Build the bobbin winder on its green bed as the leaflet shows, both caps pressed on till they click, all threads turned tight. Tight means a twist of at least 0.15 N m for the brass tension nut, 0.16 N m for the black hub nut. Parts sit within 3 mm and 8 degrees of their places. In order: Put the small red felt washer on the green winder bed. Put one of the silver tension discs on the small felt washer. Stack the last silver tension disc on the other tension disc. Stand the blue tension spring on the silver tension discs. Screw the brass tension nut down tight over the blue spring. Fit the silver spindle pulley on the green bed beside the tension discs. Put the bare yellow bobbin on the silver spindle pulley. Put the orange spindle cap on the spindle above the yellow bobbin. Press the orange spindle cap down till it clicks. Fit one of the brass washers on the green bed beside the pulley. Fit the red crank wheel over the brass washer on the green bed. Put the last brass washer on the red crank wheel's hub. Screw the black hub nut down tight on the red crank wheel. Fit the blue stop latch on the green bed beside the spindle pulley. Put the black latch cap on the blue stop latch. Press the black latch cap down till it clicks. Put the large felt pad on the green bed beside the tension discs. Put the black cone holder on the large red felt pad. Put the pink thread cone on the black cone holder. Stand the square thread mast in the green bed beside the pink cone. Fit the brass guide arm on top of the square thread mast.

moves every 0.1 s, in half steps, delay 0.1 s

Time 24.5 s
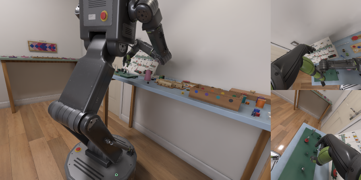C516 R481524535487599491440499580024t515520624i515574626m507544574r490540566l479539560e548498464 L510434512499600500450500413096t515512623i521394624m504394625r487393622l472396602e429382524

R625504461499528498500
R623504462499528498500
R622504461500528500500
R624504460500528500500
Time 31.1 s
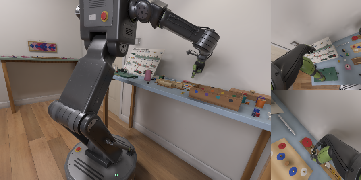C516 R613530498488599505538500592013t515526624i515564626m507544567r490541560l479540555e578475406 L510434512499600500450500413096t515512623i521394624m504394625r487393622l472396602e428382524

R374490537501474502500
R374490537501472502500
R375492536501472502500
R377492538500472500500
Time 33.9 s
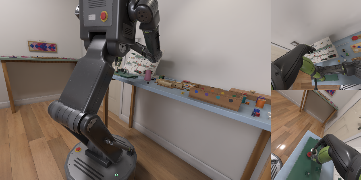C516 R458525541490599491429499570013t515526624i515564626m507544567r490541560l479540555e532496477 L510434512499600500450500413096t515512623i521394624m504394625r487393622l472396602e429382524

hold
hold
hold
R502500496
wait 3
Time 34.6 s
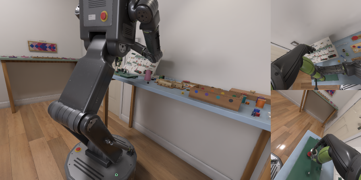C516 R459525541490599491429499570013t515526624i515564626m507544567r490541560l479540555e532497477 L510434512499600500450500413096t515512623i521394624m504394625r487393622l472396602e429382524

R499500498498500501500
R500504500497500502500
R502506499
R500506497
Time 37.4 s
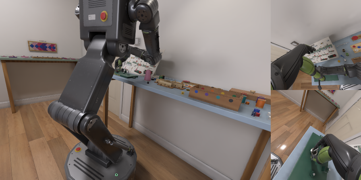C516 R459537541489599490429499570013t516526624i515564626m507544567r490541560l479540555e531500473 L510434512499600500450500413096t515512623i521394624m504394625r487393622l472396602e429382524

hold
hold
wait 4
R502500499498500501500
R502502499497500502500
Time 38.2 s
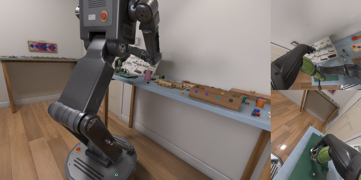C516 R459537541489599490429499570013t516526624i515564626m507544567r490541560l479540555e531500473 L510434512499600500450500413096t515512623i521394624m504394625r487393622l472396602e429382524

R500504500
hold
hold
hold
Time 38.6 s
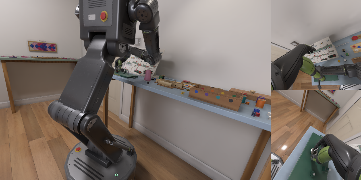C516 R459537541488599488429500570013t516526624i515564626m507544567r490541560l479540555e530500474 L510434512499600500450500413096t515512623i521394624m504394625r487393622l472396602e429382524

R499498498
hold
hold
hold
R499498498
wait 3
Rt500506499i500494498l500500499
R500500497t500502500i500498500
R500502497t500499500i500501500l500500501
Rt500497500i500503500l500500501
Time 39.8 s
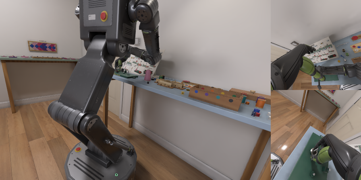C516 R459537541488599488429500570014t516525625i515564626m507544567r490541560l478540554e530500474 L510434512499600500450500413096t515512623i521394624m504394625r487393622l472396602e429382524

Rt500495500i500504500
Rt500493500i500511499m500500502r500500502l501500501
Rt500497500i500508500m500500505r500500504l500500502
Ri500504500m499500505r500500504l500500502
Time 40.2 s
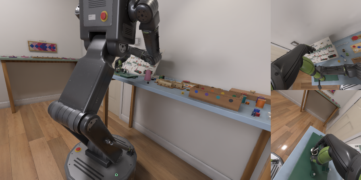C516 R459537541488599488429500570022t516520625i515570626m507544568r490541561l478540555e531500473 L510434512499600500450500413096t515512623i521394624m504394625r487393622l472396602e429382524

Rm499500504r500500502l500500502
Rr500500502
hold
R500484500m500500501l501500501
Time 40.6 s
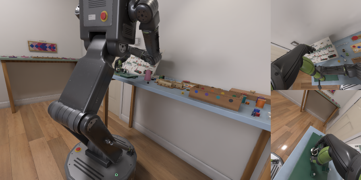C516 R459537541488599488429500570025t516519625i515575626m506544573r490540565l478540558e531500473 L510434512499600500450500413096t515512623i521394624m504394625r487393622l472396602e429382524

R500466500r500500501
R500444500l501499501
R506432498500502500500
R543444484500510500500
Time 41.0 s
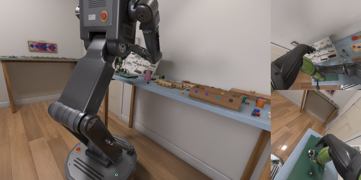C516 R459531542488599488429500570025t516519625i515575626m506543574r490540566l479540559e531498475 L510434512499600500450500413096t515512623i521394624m504394625r487393622l472396602e429382524

R588470468500520500500
R615490458500528500500
R623498455500530500500
R623502455500532500500
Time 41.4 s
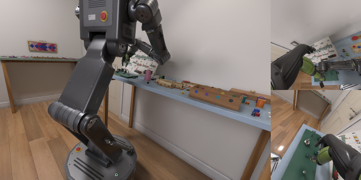C516 R479523535486599491441499581025t516519625i515575626m506543574r490540566l479539559e544498467 L510434512499600500450500413096t515512623i521394624m504394625r487393622l472396602e429382524

R623504458500534500500
R621504459499534498500
R620504458499534498500
R620504458499536498500
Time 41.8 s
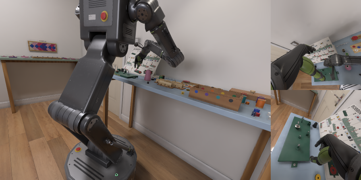C516 R506524527485599495464499593025t516519625i515575626m506543574r490540566l479539559e559499447 L510434512499600500450500413096t515512623i521394624m504394625r487393622l472396602e429382524

R622504456500538500500
R622504456500538500500
R620504458499538498500
R618504459499538498500
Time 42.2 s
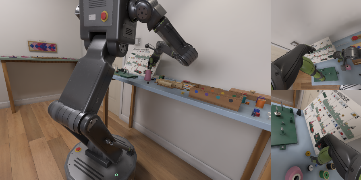C516 R533526518484599499492499600025t516519625i515575626m506543574r490540566l479539559e568494426 L511434512499600500450500413096t515512623i521394624m504394625r487393622l472396602e429382524

R618504459499538498500
R620502458499540498500
R621502459499540498500
R621502459500538497500
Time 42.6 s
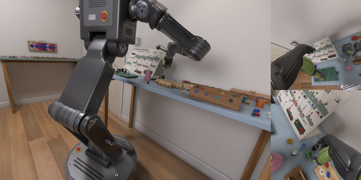C516 R561527509485599503522500597025t516519625i515575626m506543574r490540566l479539559e573485410 L511434512499600500450500413096t515512623i521394624m504394625r487393622l472396602e429382524

R620502458500538497500
R620504458499538498500
R620504458499538498500
R620502458499536498500
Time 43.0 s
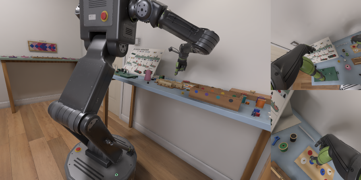C516 R588528501486599507549501587025t516519625i515575626m506543574r490540566l479539559e575478401 L511434512499600500450500413096t515512623i521394624m504394625r487393622l472396602e429382524

R618502459499536498500
R617502457499536498500
R617502457500534497500
R612504461500530497500
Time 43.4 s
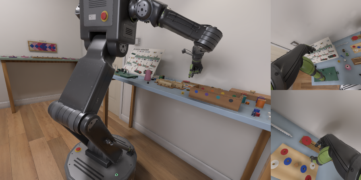C516 R615530492489599510571501570025t516519625i515575626m506543574r490540566l479539559e576474399 L511434512499600500450500413096t515512623i521394624m504394625r487393622l472396602e428382524

R600510464499526498500
R583514472499522498500
R565518477499518498500
R541524485499512498500
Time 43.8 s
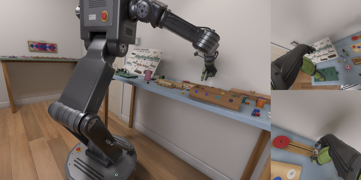C516 R636533485491599511583501556025t516519625i515575626m506543574r490540566l479539559e577476403 L511434512499600500450500413096t515512623i521394624m504394625r487393622l472396602e428382524

R521526492500508497500
R506518498
R499508498
hold
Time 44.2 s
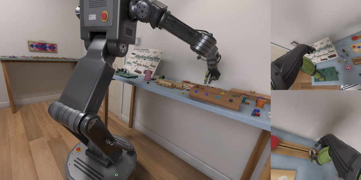C516 R641538484492599512586501552025t516519625i515575626m506543574r490540566l479539559e576479407 L511434512499600500450500413096t515512623i521394624m504394625r487393622l472396602e428382524

hold
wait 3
R494496502
hold
hold
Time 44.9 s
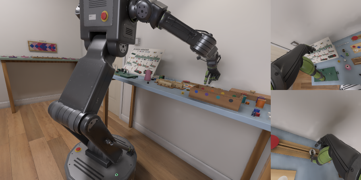C516 R641538484492599512586501552025t516519625i515575626m506543574r490540566l479539559e576479407 L511434512499600500450500413096t515512623i521394624m504394625r487393622l472396602e428382524

hold
R497504500
R497512500
R497516500
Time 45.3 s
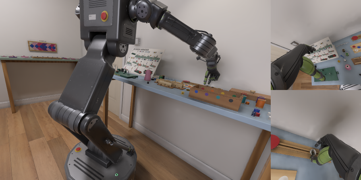C516 R641539484492599512586501552025t516519625i515575626m506543574r490540566l479539559e576479407 L510434512499600500450500413096t515512623i521394624m504394625r487393622l472396602e428382524

R497514500
R497510500
R497504500
hold
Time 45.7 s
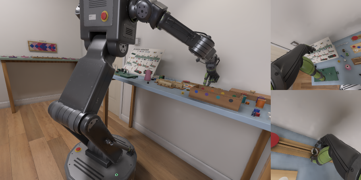C516 R641542484492599512586501552025t516519625i515575626m506543574r490540566l479539559e575481408 L511434512499600500450500413096t515512623i521394624m504394625r487393622l472396602e428382524

hold
Rt500506500i500492500
R498496497
Rt499505500i500492499
Rt499505499i500492499
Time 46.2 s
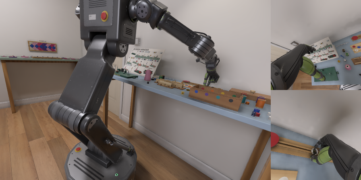C516 R641543484492599512586501552017t516524625i515569626m506543574r490540566l479539559e575481408 L510434512499600500450500413096t515512623i521394624m504394625r487393622l472396602e428382524

Rt499505500i500493500
Rt500503499i500497499
Rt501505499i501495498m500500498r500500498l500500498
Rm500500497r500500497
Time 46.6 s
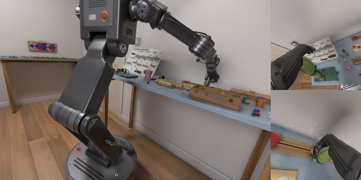C516 R641542484492599512586500552014t514526625i515565626m506543574r490540566l479539559e575481408 L510434512499600500450500413096t515512623i521394624m504394625r487393622l472396602e428382524

Rt501508499i501493499m500500497r500500497l500500497
Rm500500497r500500497
Rm500500497r500500497l501501498
R497494500
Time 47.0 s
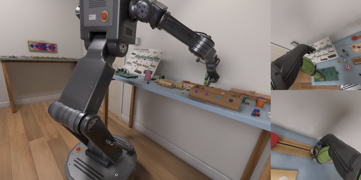C516 R641543484492599512586501552013t515526625i515565626m506544571r490540563l478539557e575481408 L511434512499600500450500413096t515512623i521394624m504394625r487393622l472396602e428382524

R497482500
R494466499500498500500m500500499r500501499l500500499
R476454505500492500500e509474481
R455448513500486500500
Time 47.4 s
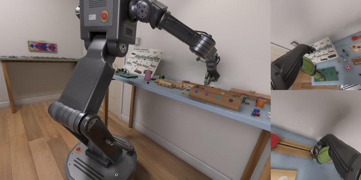C516 R641539484492599512585501552013t515526625i515565626m506544568r490540561l479540555e576480407 L511434512499600500450500413096t515512623i521394624m504394625r487393622l472396602e428382524

R426454524500480500500
R402466532500474500500
R387478538500470500500
R381486540500468500500
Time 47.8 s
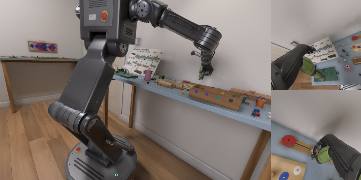C516 R626530488491599510577500564013t515526625i515565626m506544568r490541560l479540554e577474400 L510434512499600500450500413096t515512623i521394624m504394625r487393622l472396602e428382524

R378490539498468501500
R378492539500466503500
R377492542501464502500
R377492542500464500500
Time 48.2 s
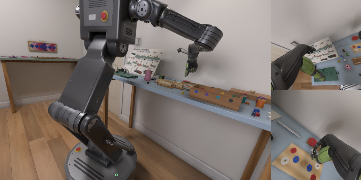C516 R600528497489599508559500581013t515526625i515565626m506544568r490541560l479540554e576474398 L510434512499600500450500413096t515512623i521394624m504394625r487393622l472396602e428382524

R379492541500464500500
R378492539501464502500
R378492539501464502500
R379492541500462500500
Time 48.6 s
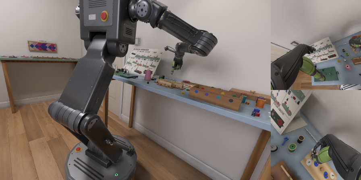C516 R573527505488599505535500594013t515526625i515565626m506544568r490541560l479540554e574480404 L510434512499600500450500413096t515512623i521394624m504394625r487393622l472396602e429382524

R379492541498462501500
R378492539500462500500
R378492539500462500500
R378492539500462500500e482530577
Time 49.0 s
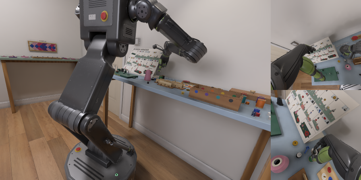C516 R547525513487599501507500600013t515526625i515565626m506544568r490541560l479540554e572489416 L510434512499600500450500413096t515512623i521394624m504394625r487393622l472396602e429382524

R378492539501462502500
R378490539501464502500
R378490539500464500500
R379492541500464500500
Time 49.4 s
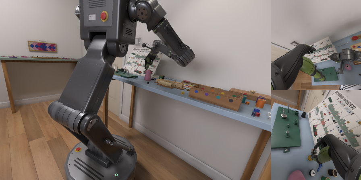C516 R520524522487599497478500598013t515526625i515565626m506544568r490541560l479540554e566496434 L510434512499600500450500413096t515512623i521394624m504394625r487393622l472396602e429382524

R378492539500466500500
R378492539500468500500
R379492538500468500500
R381492537501468502500
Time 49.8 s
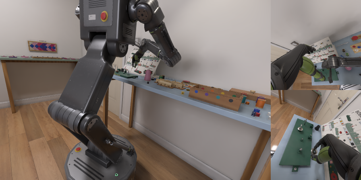C516 R494523530488599494453500588013t515526625i515565626m506544568r490541560l479540554e554499455 L510434512499600500450500413096t515512623i521394624m504394625r487393622l472396602e429382524

R390494535501472502500
R402496532500476500500
R417500525502482499500
R432504519503486500500t502507499m500500499
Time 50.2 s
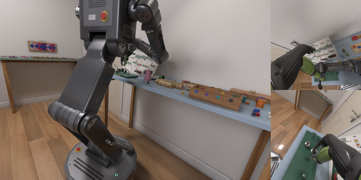C516 R470522538490599491435501576013t515526625i515565626m506544568r490541560l479540554e540497472 L510434512499600500450500413096t515512623i521394624m504394625r487393622l472396602e429382524

R454510511501490502500
R475514506501494502500
R490510503
R497504500500498500500
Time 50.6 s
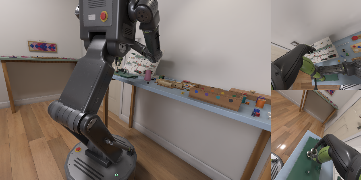C516 R459524541490599490429500570013t516526625i515565626m506544567r490541560l479540554e532497477 L510434512499600500450500413096t515512623i521394624m504394625r487393622l472396602e429382524

hold
hold
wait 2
R500498497
R502500496
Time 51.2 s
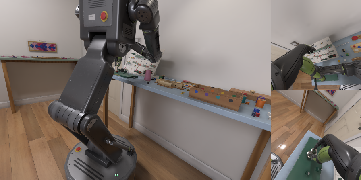C516 R458525541490599490428500570013t516526625i515565626m506544567r490541560l479540554e531497477 L510434512499600500450500413096t515512623i521394624m504394625r487393622l472396602e429382524

R502500496
hold
Rt500507498
hold
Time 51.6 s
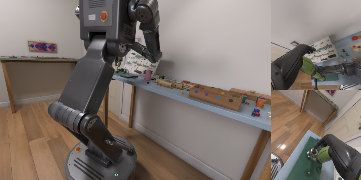C516 R459525541490599490428500570013t516526625i515565626m506544567r490541560l479540554e532497477 L510434512499600500450500413096t515512623i521394624m504394625r487393622l472396602e429382524

hold
R500502497503500500500
R502504499
R500506500
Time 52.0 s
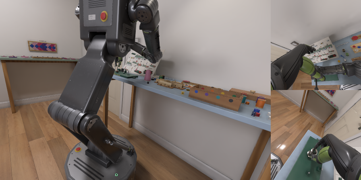C516 R459525541490599491428499570013t516526625i515565626m506544567r490541560l479540554e532497476 L510434512499600500450500413096t515512623i521394624m504394625r487393622l472396602e429382524

R499506498
hold
R500502497
R499502498
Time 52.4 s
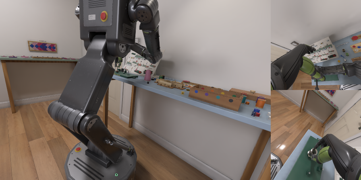C516 R459527541490599491428499570013t516526625i515565626m506544567r490541560l479540554e532498476 L510434512499600500450500413096t515512623i521394624m504394625r487393622l472396602e429382524

R499502498
R499500498
R500502497
R500504497
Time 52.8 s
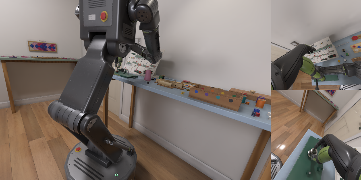C516 R459528541490599491428499570013t516526625i515565626m506544567r490541560l479540554e532498476 L510434512499600500450500413096t515512623i521394624m504394625r487393622l472396602e429382524

R500508497
R499508498
R500508500
R499508498
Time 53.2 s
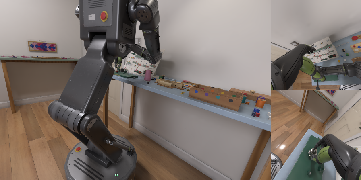C516 R459530541490599491428499570013t516526625i515565626m506544567r490541560l479540554e532499475 L510434512499600500450500413096t515512623i521394624m504394625r487393622l472396602e429382524

R500508497
R500510497
R500508497
R502508499
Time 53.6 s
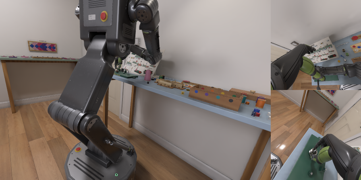C516 R459532541490599491428499570013t516526625i515565626m506544567r490541560l479540554e531499474 L510434512499600500450500413096t515512623i521394624m504394625r487393622l472396602e429382524

R500508500
R499508498t499506499i501492498
R500508497
R502508499
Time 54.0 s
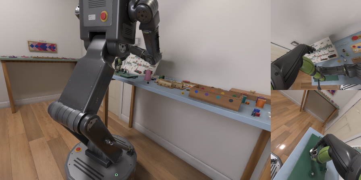C516 R459534541490599491428499570013t515526625i515565626m506544567r490541560l479540554e531500474 L510434512499600500450500413096t515512623i521394624m504394625r487393622l472396602e429382524

R502508499
hold
hold
R500498497
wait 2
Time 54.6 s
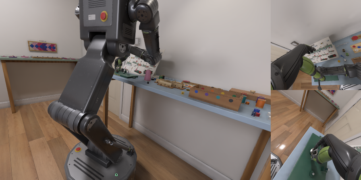C516 R459535541490599491428499570013t515526625i515564626m506544567r490541560l479540554e531500473 L510434512499600500450500413096t515512623i521394624m504394625r487393622l472396602e429382524

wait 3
Rt501505499i501495498
Rt500501500i500498500
Rt500499500i500501500
Rt500496500i500503500
Rt500494500i500506500
Rt500493499i500509499m500500502r500500502l500500502
Rt500497500i499506500r500499504l501499503
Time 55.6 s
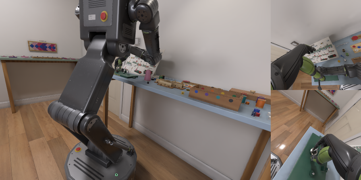C516 R459536541490599491429499570019t515523625i516569626m506544567r490541560l479540554e531500473 L510434512499600500450500413096t515512623i521394624m504394625r487393622l472396602e429382524

Rm500500506r500499505l501498503
Ri500499500r500500502l500499503
Rm500500504r500500502l500500502
R499494498
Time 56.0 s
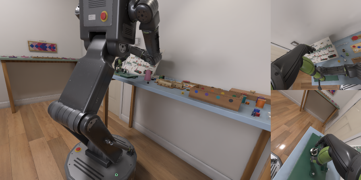C516 R459536541490599491429499570025t515519625i515575626m506543572r490540565l479538558e531501473 L510434512499600500450500413096t515512623i521394624m504394625r487393622l472396602e429382524

R499480498
R500462500500502500500
R504440499500506500500
R515426494502512499500
